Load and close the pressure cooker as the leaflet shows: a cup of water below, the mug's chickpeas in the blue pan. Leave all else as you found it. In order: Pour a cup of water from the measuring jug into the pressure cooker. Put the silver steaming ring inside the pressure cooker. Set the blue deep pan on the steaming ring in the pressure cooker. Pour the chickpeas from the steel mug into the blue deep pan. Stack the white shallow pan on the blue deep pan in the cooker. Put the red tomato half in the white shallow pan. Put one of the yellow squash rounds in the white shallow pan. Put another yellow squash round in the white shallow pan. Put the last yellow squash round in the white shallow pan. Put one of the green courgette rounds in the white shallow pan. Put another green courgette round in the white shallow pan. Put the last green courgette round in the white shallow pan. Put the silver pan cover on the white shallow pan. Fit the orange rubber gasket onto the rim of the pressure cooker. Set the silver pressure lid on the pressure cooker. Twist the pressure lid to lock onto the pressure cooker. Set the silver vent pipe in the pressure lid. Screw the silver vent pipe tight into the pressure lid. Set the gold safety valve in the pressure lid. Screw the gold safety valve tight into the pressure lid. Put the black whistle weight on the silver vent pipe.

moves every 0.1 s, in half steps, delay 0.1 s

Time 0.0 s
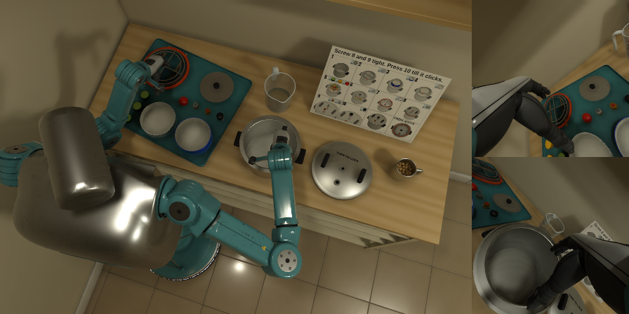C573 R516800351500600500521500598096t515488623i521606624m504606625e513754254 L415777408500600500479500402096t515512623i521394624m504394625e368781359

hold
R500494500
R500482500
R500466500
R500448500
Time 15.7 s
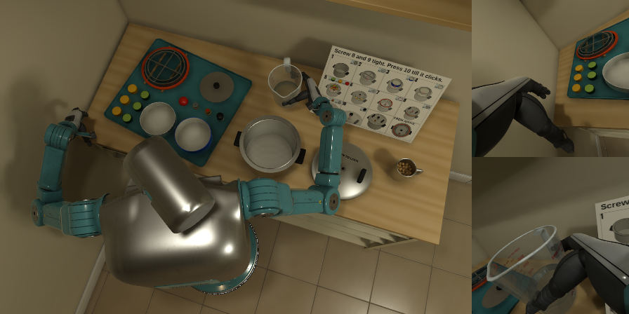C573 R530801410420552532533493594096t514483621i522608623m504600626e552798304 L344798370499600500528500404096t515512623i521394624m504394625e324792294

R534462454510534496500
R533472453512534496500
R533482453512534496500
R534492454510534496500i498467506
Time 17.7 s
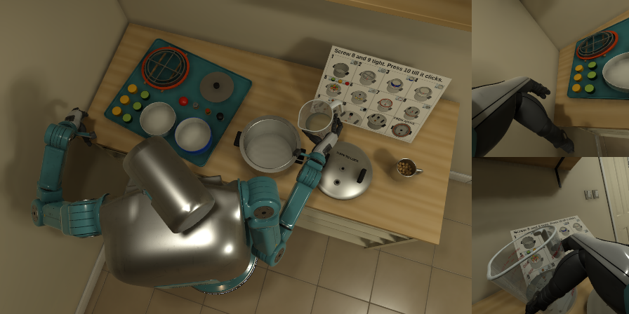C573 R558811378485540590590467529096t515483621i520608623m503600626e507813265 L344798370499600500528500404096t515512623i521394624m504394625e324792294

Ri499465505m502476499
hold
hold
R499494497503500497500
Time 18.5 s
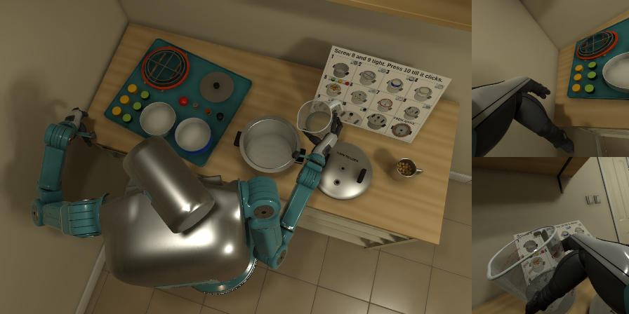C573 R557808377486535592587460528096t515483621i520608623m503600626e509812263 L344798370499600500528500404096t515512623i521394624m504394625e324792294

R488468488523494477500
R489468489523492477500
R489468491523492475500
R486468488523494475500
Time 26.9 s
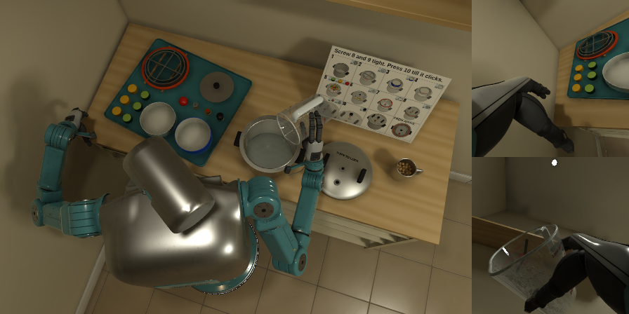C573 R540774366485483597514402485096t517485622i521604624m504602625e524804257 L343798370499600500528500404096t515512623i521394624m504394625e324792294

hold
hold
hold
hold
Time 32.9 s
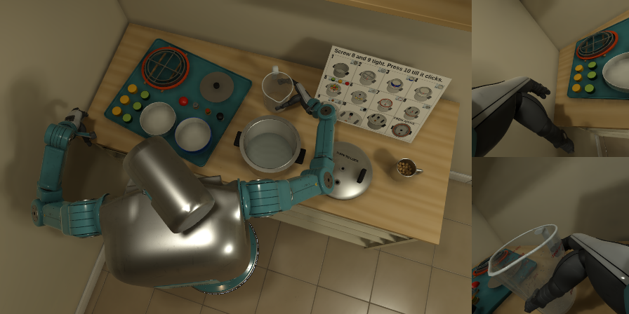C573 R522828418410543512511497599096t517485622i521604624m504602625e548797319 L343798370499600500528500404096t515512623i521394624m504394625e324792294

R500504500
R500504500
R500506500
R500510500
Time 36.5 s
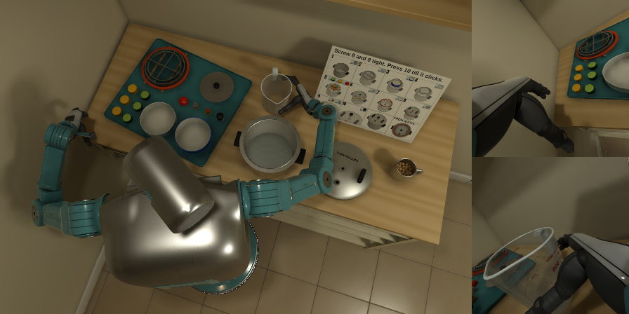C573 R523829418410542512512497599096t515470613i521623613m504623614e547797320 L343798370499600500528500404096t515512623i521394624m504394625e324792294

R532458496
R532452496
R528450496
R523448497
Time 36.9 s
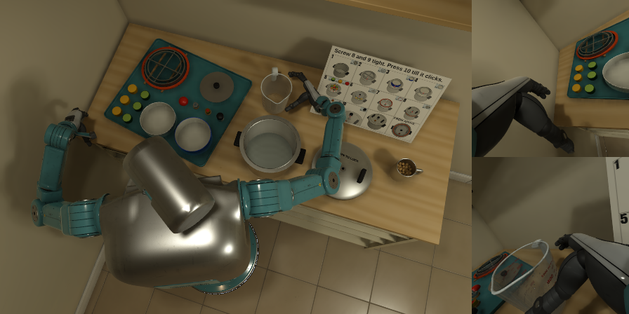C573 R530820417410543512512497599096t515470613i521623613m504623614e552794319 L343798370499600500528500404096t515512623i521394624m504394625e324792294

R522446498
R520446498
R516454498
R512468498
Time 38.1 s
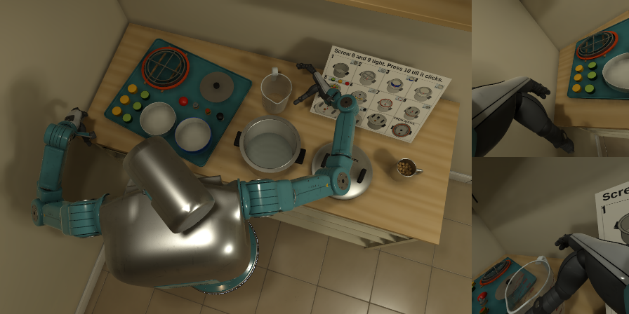C573 R535805416410543512511497599096t515470613i521623613m504623614e559787317 L344797370499600500528500404096t515512623i521394624m504394625e324792294

R500452500e470480509 L499452497e494444493
R500454500e475476509 L501454498e495448496
R500464500e476476510 L500462500e496452494
R500478500e477484508 L499478502e497464492
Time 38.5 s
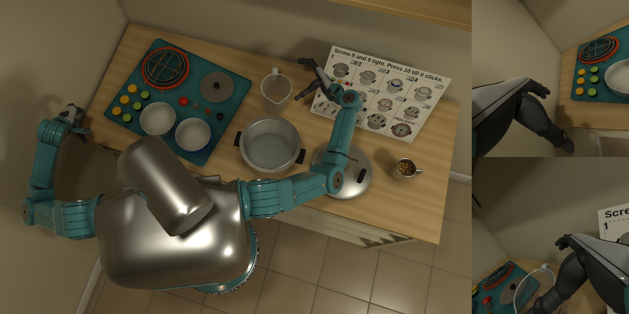C573 R535795416410542512511497599096t515470613i521623613m504623614e553783319 L344787369499600500528500404096t515512623i521394624m504394625e323781293

Re484496506 Le498482495
R499500502
hold
hold
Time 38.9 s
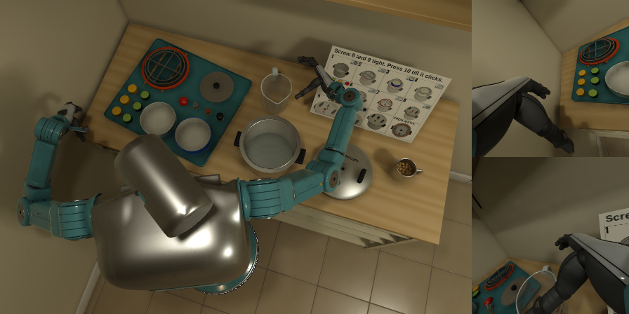C573 R535793416410542512511497599096t515470613i521623613m504623614e550782321 L343786370499600499528500404096t515512623i521394624m504394625e322776292

L500498500
B500500498
B500500491
B500500481
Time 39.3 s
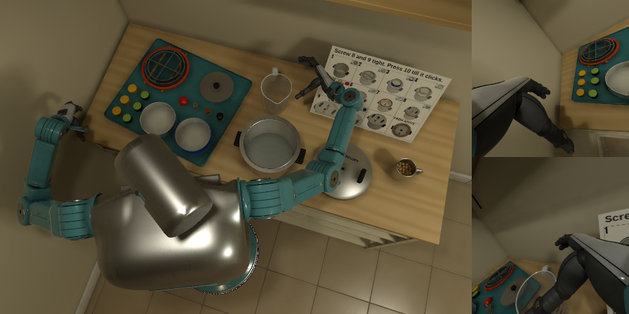C573 R537793415410542513512497599096t515470613i521623613m504623614e550782320 L344785371499600500527500404096t515512623i521394624m504394625e322776293

B500500470
B500500459
B500500450
B499500442
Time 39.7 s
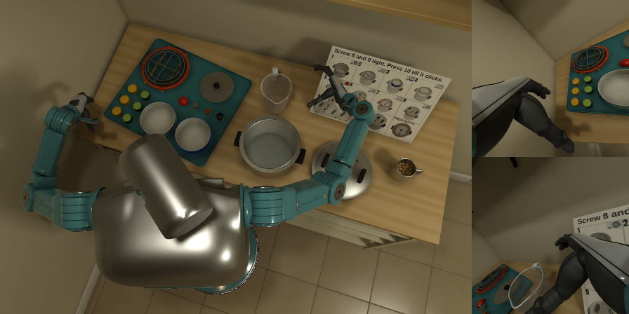C573 R550793406412542521522497597096t515470613i521623613m504623614e553782311 L354785380499600500518500402096t515512623i521394624m504394625e324776303

B499500435
B500500430
B500500426
B500501423
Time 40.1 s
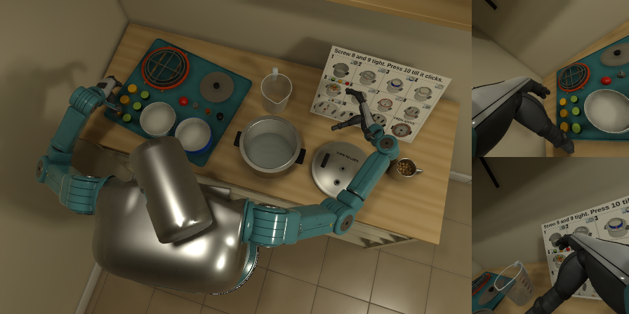C573 R574793381418542539541497591096t515470613i521623613m504623614e558782289 L377785395499600500498500400096t515512623i521394624m504394625e332776325

B499501422
B499500422
B500500424
B500500428
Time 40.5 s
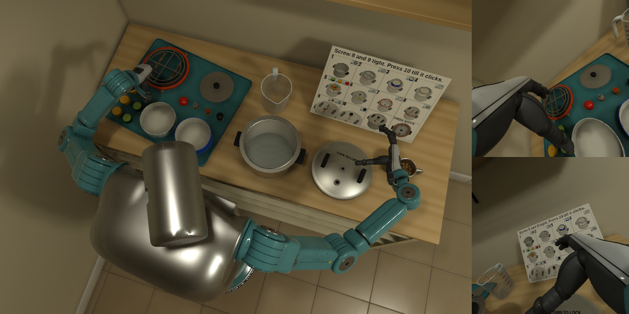C573 R595793346430542557562497579096t515470613i521623613m504623614e558782261 L407785407499600500474500403096t515512623i521394624m504394625e346776349

B500500433
B500500440
R498500499 B499500448
B499500456
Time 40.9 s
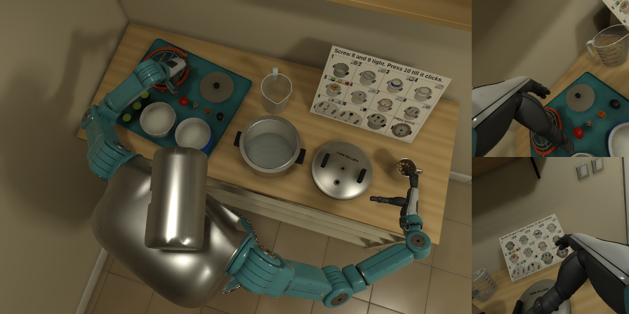C573 R606793312443542571577497563096t515470613i521623613m504623614e550782233 L436785411499600500454500411096t515512623i521394624m504394625e367776370

B500500465
B500500476
B500500487
hold
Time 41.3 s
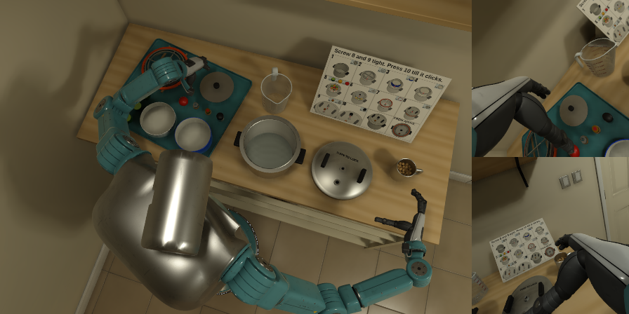C573 R609793299449542575582497557096t515470613i521623613m504623614e547782225 L446785412499600500447500415096t515512623i521394624m504394625e374776376

hold
hold
hold
hold
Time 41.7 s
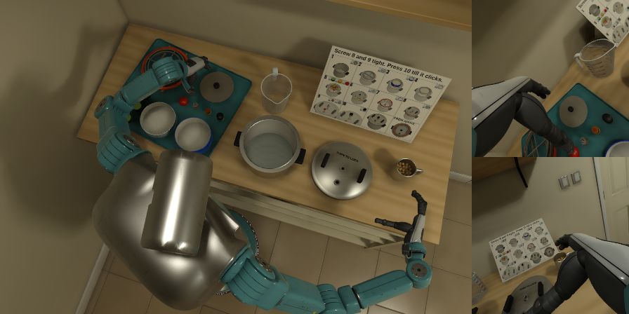C573 R609793299449542575582497557096t515470613i521623613m504623614e547782224 L446785412499600500447500415096t515512623i521394624m504394625e374776376

L493504506500496500500t500498501i500502501m500502500
L484512517498492499500t500493501i500507501m500508500
L470524531496486500500t500489501i500511501m500512500
L457532545496480500500t500488500i500513500m500512500
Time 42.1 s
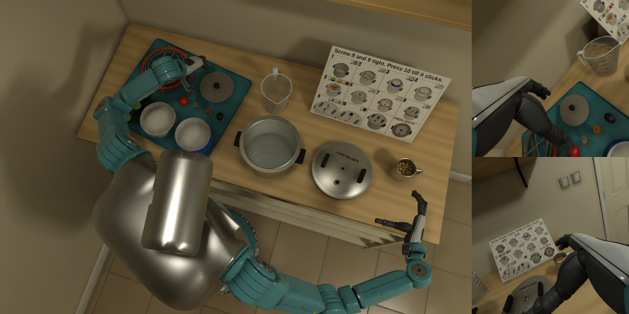C573 R609793299449542575582497557096t515470613i521623613m504623614e547782224 L444787414499600499450499413094t515507624i521400625m504399625e373777375

L446542558496472500500t500488500i500511500m500512500
L438548565496468500500t500488500i500511500m500512500
L432550569493468501500t500486500i500512500m500512500
L432550571493468501500t500487500i500512500m500512500
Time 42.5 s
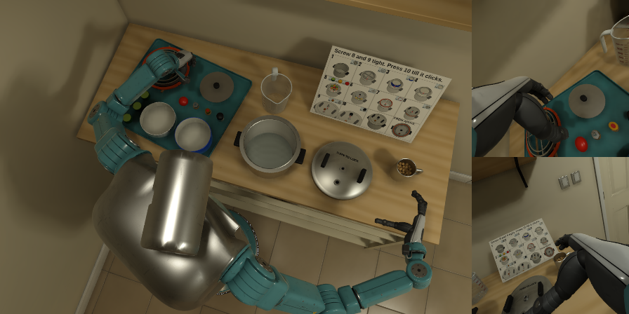C573 R609793299449542575582497557096t515470613i521623613m504623614e547782224 L431797428500600494472494404059t515490624i521417626m504416625e368778371

L432550569495466502500t500495500i500503500m500502500
L432550569495466502500t501478496i500514498m500508498
L432550569494466500500t500499500i500503500m500504500
L434550570494466500500t500497500i500504500m500503500
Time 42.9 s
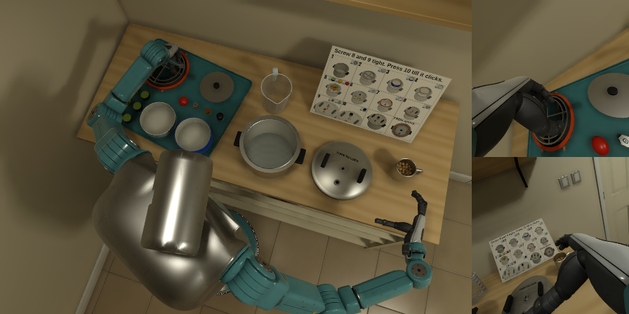C573 R609793299449542575582497557096t515470613i521623613m504623614e547782224 L418807441501599489493489401036t516476623i521427625m504423624e368778370

L434550570495466502500t499507502i500497501m500501501
L435550568495468502500
L442544561496472500500t500502500
L453538552497476501500
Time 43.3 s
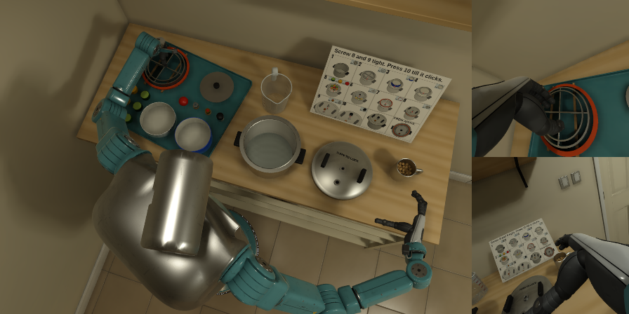C573 R609793299449542575582497557096t515470613i521623613m504623614e547782224 L403819456504599484519483403040t515481625i521426626m504426625e373777375

L467526538499482502500
L480516522499488502500
L492508510
L498502504
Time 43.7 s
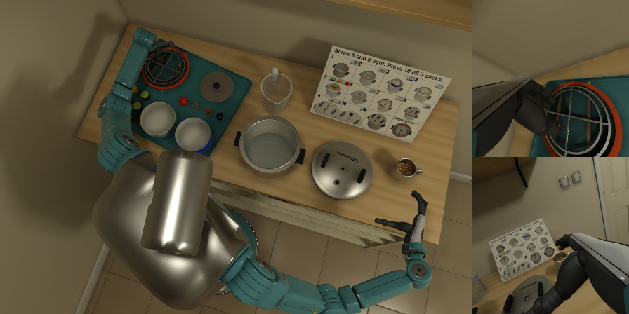C573 R609793299449542575582497557096t515470613i521623613m504623614e547782224 L397823462505598483528482406040t515481624i521426626m504426625e377776378

hold
hold
hold
L501508498
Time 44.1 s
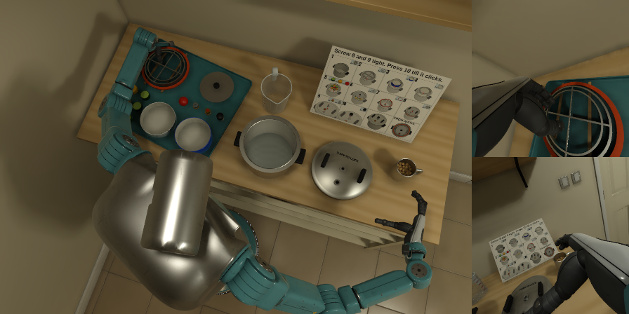C573 R609793299449542575582497557096t515470613i521623613m504623614e547782224 L397823462505598483528483406040t515481624i521426626m504426625e377776378

L503522497
L504542495
L504556495501498498500
L504560495
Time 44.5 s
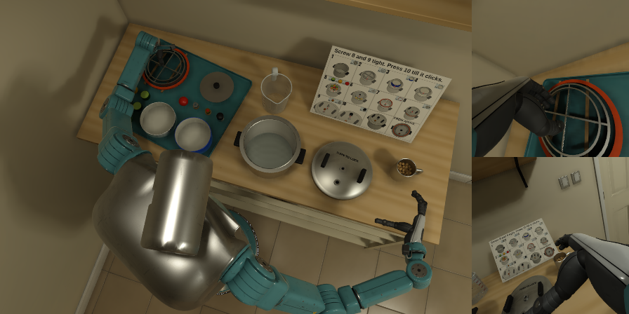C573 R609793299449542575582497557096t515470613i521623613m504623614e547782224 L398829461505599483528483406040t515481624i521426626m504426625e378777377

L503556497500500500500
L503542499
L500528500
L499514502
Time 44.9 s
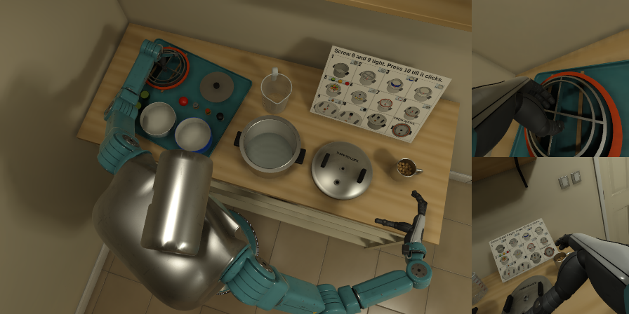C573 R609793299449542575582497557096t515470613i521623613m504623614e547782224 L399839461505598483528483406040t515481624i521426626m504426625e381780376

L500506500
hold
hold
Lt500497500i500504500m500503500
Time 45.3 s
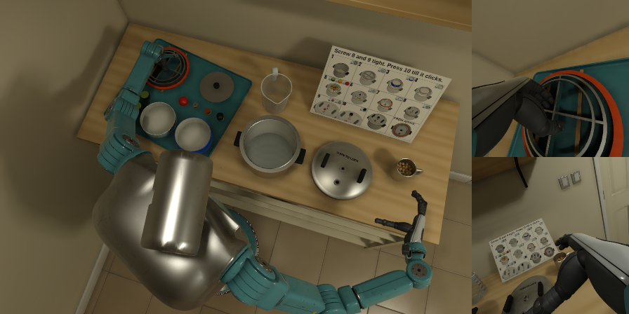C573 R609793299449542575582497557096t515470613i521623613m504623614e547782224 L399840461505598484528483406040t515481624i521426626m504426625e382780376

Lt500495500i500506500m500505500
Li500506500m500505500
Lt500496500i500506500m500505500
Lt500497500i500506500m500505500
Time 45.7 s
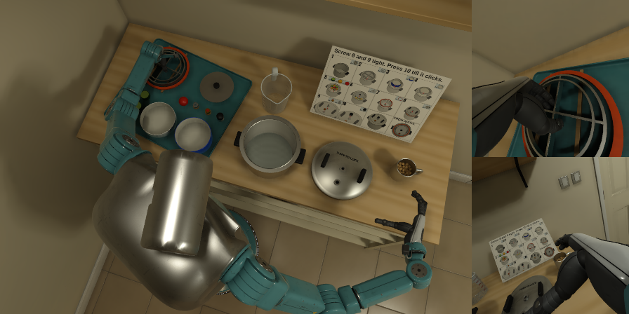C573 R609793299449542575582497557096t515470613i521623613m504623614e547782224 L399840461505598484528483406031t515476624i521432626m504430625e382780376

Lt500497500i500506500m500500499
Lt500496500i500506500m500499500
Lt500496500m500498500
Lt500496500i500501499
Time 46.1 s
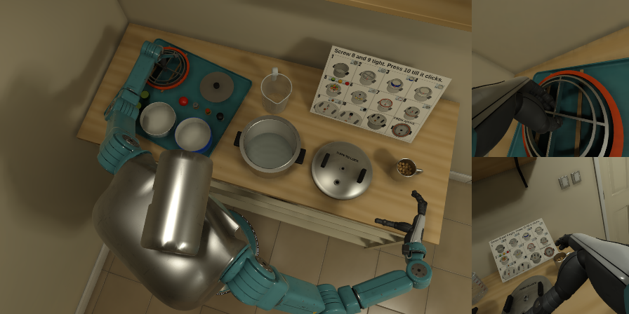C573 R609793299449542575582497557096t515470613i521623613m504623614e547782224 L399840461505598484528483406023t515473624i521438626m504431625e382780376

Lt500496500
Lt500496500
Lt500491497i500508498m500504499
Lt501484494i499513496m500506498
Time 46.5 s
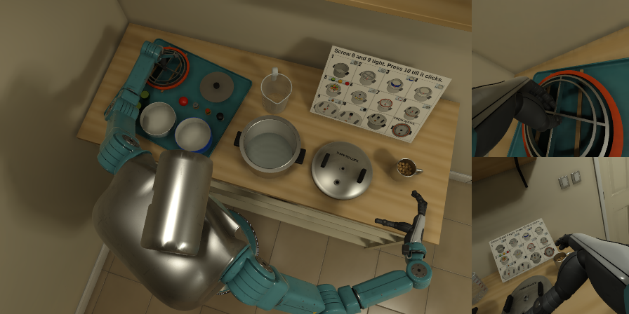C573 R609793299449542575582497557096t515470613i521623613m504623614e547782224 L399840461505598484528483406020t516469624i521439625m504431625e382780376

hold
Lt501482494i499512496m500506498
Lt502479492i500514495m500507497
Lt502477491i500514494m500508497
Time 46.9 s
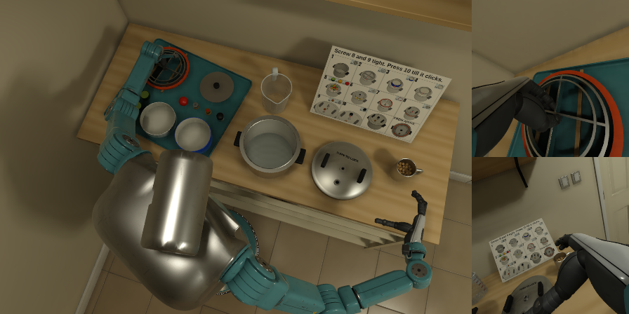C573 R609793299449542575582497557096t515470613i521623613m504623614e547782224 L399841461505599484528483406015t516467623i520443624m504433625e382780376

Lt502477491i500515494m500509497
hold
hold
hold
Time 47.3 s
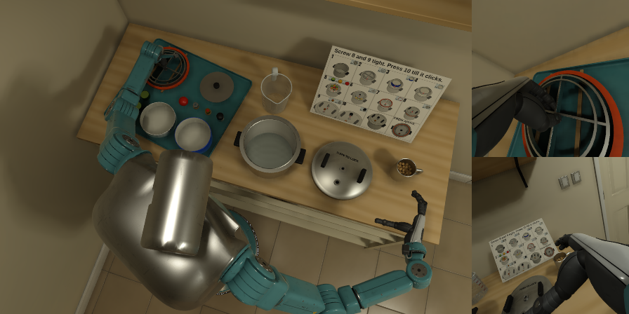C573 R609793299449542575582497557096t515470613i521623613m504623614e547782224 L399841461505599484528483406014t517467624i521443625m505433625e382780376

hold
L500498500
L500488500
L500474500
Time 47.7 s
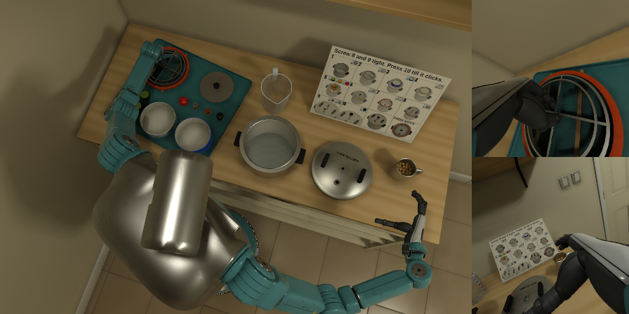C573 R609793299449542575582497557096t515470613i521623613m504623614e547782224 L399840461505599484528483406014t517467623i522443625m505433625e381780376

L500450500
L502426496500502500500
L514410486500506500500t501474489i498517493m500510497
L531406472500512500500t501470487i498520491m500511496
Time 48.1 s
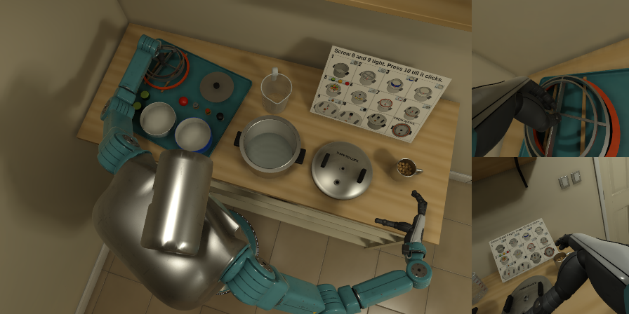C573 R609793299449542575582497557096t515470613i521623613m504623614e547782224 L399828460505599484527483405014t517467623i522443625m505433625e378779376

L548416457500520500500t502467484i499522489m500512495
L562428445498526499500e477494493
L567438437498530499500m499512495e483496495
L571444434498532499500t501470485m499512495e491498496
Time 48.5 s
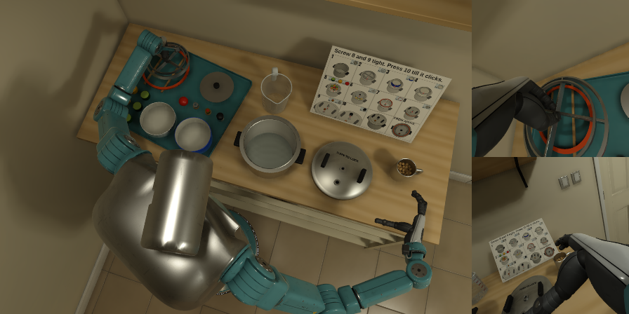C573 R609793299449542575582497557096t515470613i521623613m504623614e547782224 L410812451503599484513483402011t517464623i518444624m505434625e373777375

L575448434500532500500
L575450434500532500500
L578454433498532499500
L578458431498532499500
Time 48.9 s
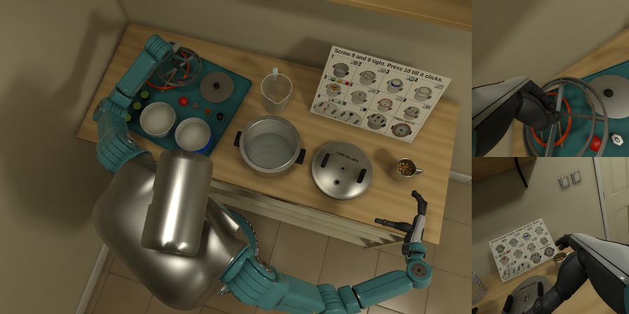C573 R609793299449542575582497557096t515470613i521623613m504623614e547782224 L425801437498599484490484402010t517464623i518444624m504434625e373777375

L582464428498534499500t500471486i502522489
L582470428499534497500
L583476426499534497500e528496516
L583482426500534500500e528488520
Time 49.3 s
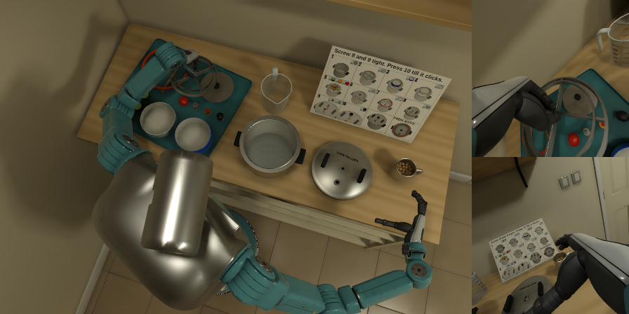C573 R609793299449542575582497557096t515470613i521623613m504623614e547782224 L444794420495599485464484408011t517464623i519444624m505434625e380777378

L583488426500536500500e529486523
L584496427498536499500t499471486e537492520
L585500425498534499500e550504514
L583502424501534498500
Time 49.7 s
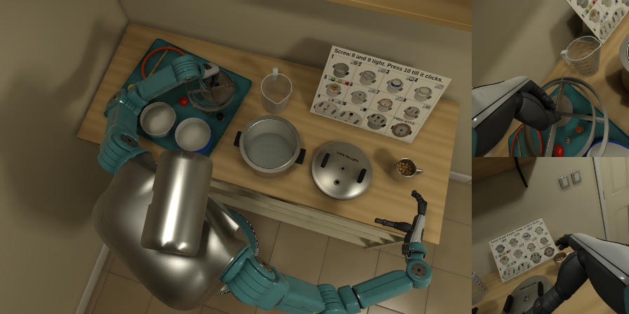C573 R609793299449542575582497557096t515470613i521623613m504623614e547782224 L459792406491599486444484419011t517464623i519444624m505434625e385775381

L583504424501536498500
L583504426498536499500t498471486
L583506426498534499500
L583508426501534498500
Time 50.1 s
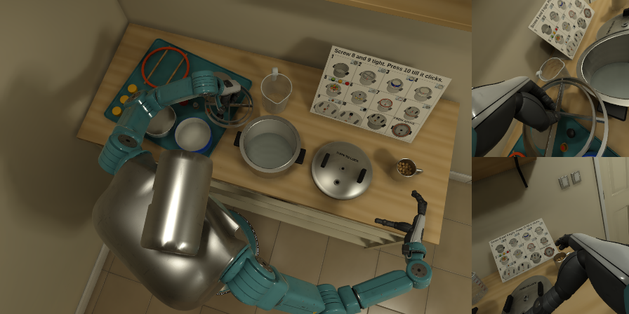C573 R609793299449542575582497557096t515470613i521623613m504623614e547782224 L478794388488599490423484438011t517464623i519444624m505434625e403779381

L583508426501534498500
L581510425500536500500
L581510425500536500500
L580510427501534498500t497471486m500512495
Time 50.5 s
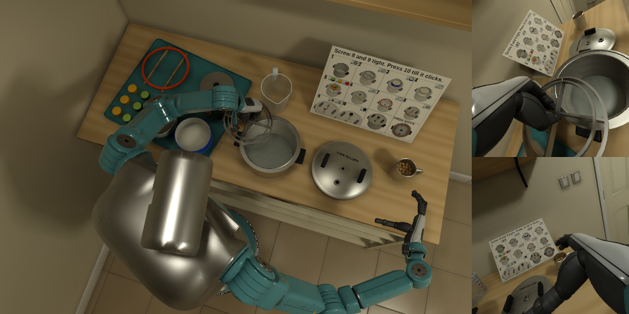C573 R609793299449543575582497557096t515470613i521623613m504623614e547782224 L493796374485599493411484457011t517464623i519444624m505434625e415780379

L572510435499530497500
L560510443498526499500
L543506459500518500500
L527502477501510498500
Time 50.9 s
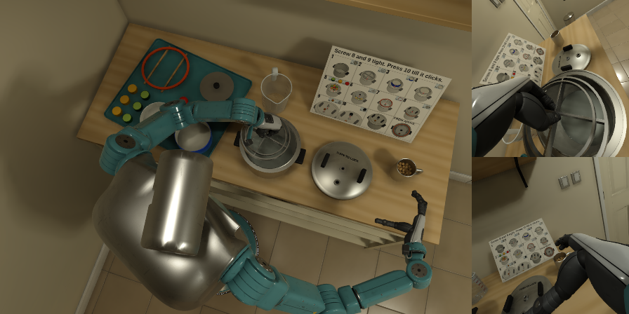C573 R609793299449542575582497557096t515470613i521623613m504623614e547782224 L508798361485599496404484476011t517464623i519444624m505434625e429780375

L513500490499504497500
hold
Lt496471486
L500498500500500500500
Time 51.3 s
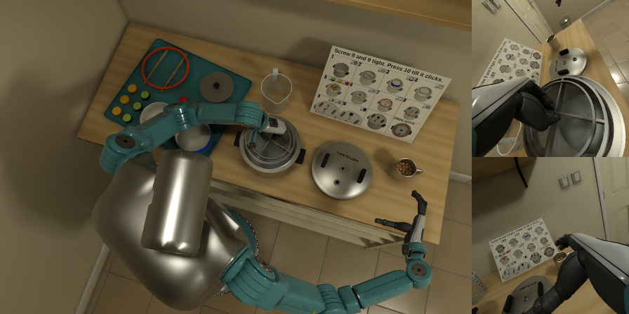C573 R609793299449542575582497557096t515470613i521623613m504623614e547782224 L510798359485599497403485479011t517464623i519444624m505434625e432780373

L500498500
hold
hold
L502508501
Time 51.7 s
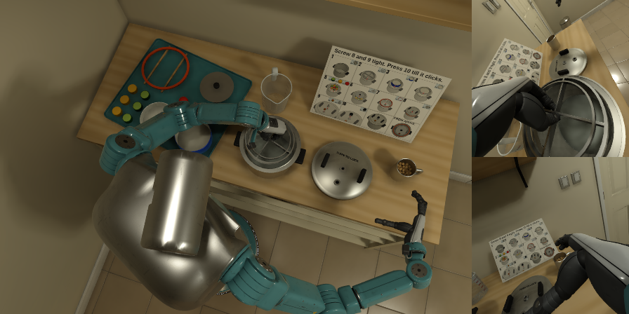C573 R609793299449542575582497557096t515470613i521623613m504623614e547782224 L510798359485599497403485479011t515465623i519444624m505434625e432780373

L504522502
L504542502
L504560502
L502572501
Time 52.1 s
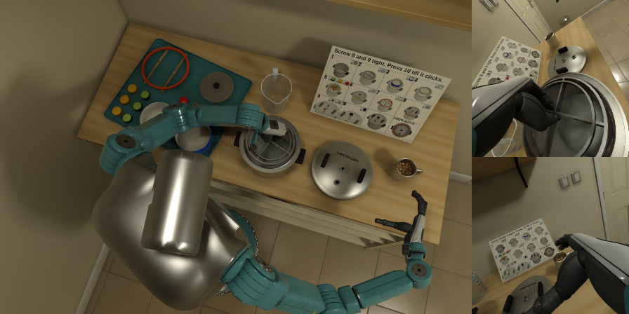C573 R609793299449542575582497557096t515470613i521623613m504623614e547782224 L511805360485599497403485479011t515465623i519444624m505434625e431782372

L500576500500502500500t496472487m499513494
L500578500
L500578500
L500578500
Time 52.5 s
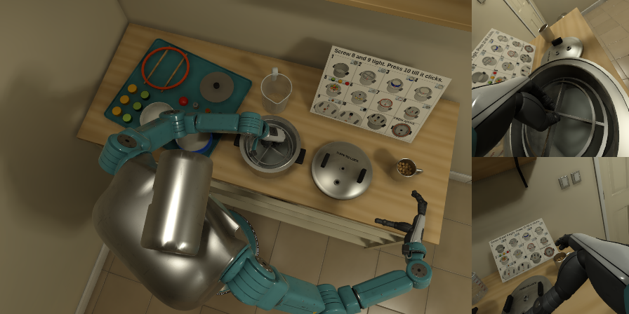C573 R609793299449542575582497557096t515470613i521623613m504623614e547782224 L511821360485599497403484480011t515465623i519444624m504434625e426787369

L500576500
L500568500
L498558499
L500542500
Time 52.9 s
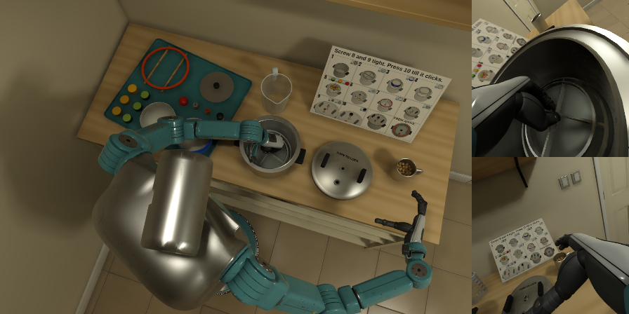C573 R609793299449542575582497557096t515470613i521623613m504623614e547782224 L511837360485599497403484480011t515465623i519444624m504434625e423791365

L500526500
L500512500
Lt505466483i501523489m500513495
L500502500501500503500
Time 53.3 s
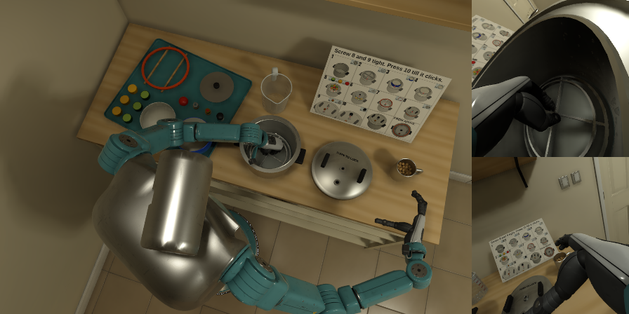C573 R609793299449542575582497557096t515470613i521623613m504623614e547782224 L511842360486599497403485480012t515466624i519445624m505434624e422792363

hold
L500500500
Lt502465483
Lt500474489i501514493m500508497
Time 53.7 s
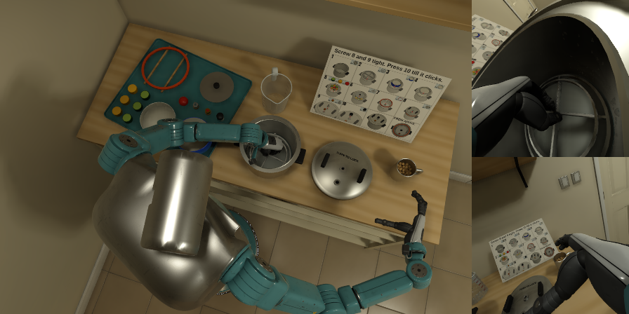C573 R609793299449542575582497557096t515470613i521623613m504623614e547782224 L511842360485599497403485480011t519466624i519446624m505436624e422792363

L500502500t497494497i501498499m499501499
Lt496508500i501487501m499495501
Lt495509500i500485501m499495501
Lt495510501i501486501m499495501
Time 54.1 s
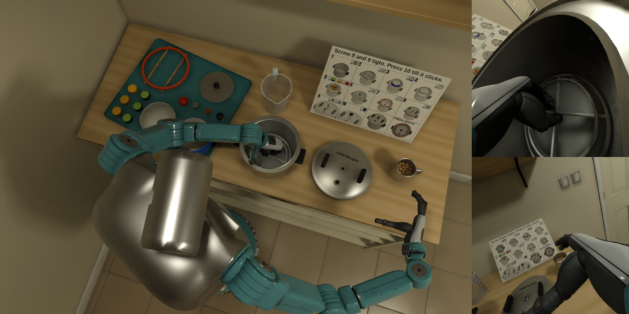C573 R609793299449542575582497557096t515470613i521623613m504623614e547782224 L511842360485599497403484480019t518470623i521438625m504433625e422792363

Li500493501
Lt499502500i500499500m500499500
Lt500499500i500502500m500501500
hold
